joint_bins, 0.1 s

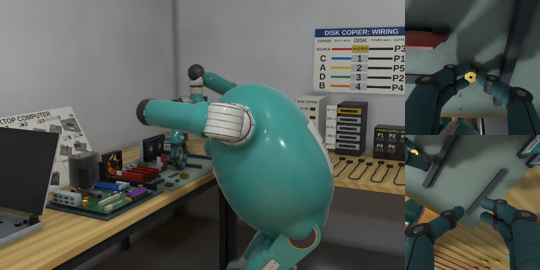R joints 7 86 52 135 -70 116 -63, 286 -386 150, 0 -1 -100, 37 -93 1, 22, tips 0 -20 145, 12 19 146, -12 19 146. L joints 124 -1 -80 71 -82 85 -11, 323 -231 19, -10 3 -99, -32 -95 0, 7, tips 0 13 144, 12 -11 146, -12 -11 146. Torso joints 378. Base. Camera -87 1540 500, 17 -97 -19, -98 -18 -1

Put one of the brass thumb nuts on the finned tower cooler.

128 128 128 128 128 128 128 44 128 128 128 128 128 128 128 128 128 130 129 130 128 130 130 128 0 128 128 128 128 128 128 128 128 128 128 128 128 128
